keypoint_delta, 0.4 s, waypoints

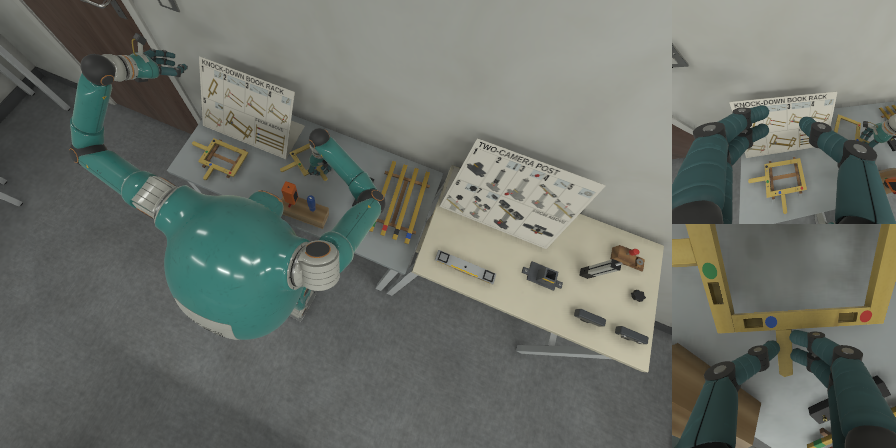R -52 1237 666, -1 100 0, 86 1 51, 10, tips 0 -13 144, 12 14 146, -12 14 146. L -479 803 799, 47 57 67, 82 0 -57, 33, tips 0 26 145, 12 -24 147, -12 -24 147. Base. Camera 1295, 1 94 33, 100 -1 0

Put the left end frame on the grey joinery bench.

R490508491512501502491500497t500530481i500475488m500475488 L499501499505497498499497504t500500501i500499499m500499499 B500500500
